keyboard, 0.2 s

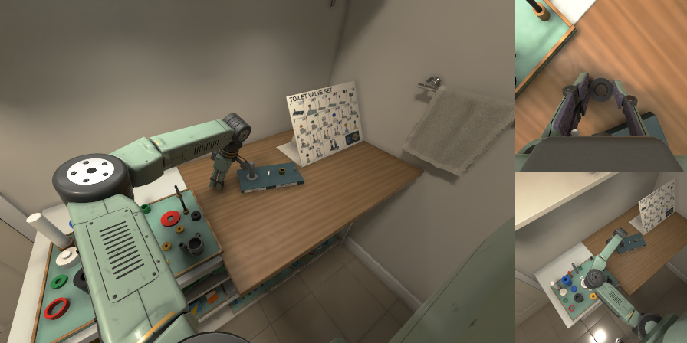R -150 509 552, -35 93 8, 23 0 97, 39. Base. Camera 1342, 0 64 76, 100 0 0

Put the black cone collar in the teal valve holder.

> a4 r3 k2 l8 x2
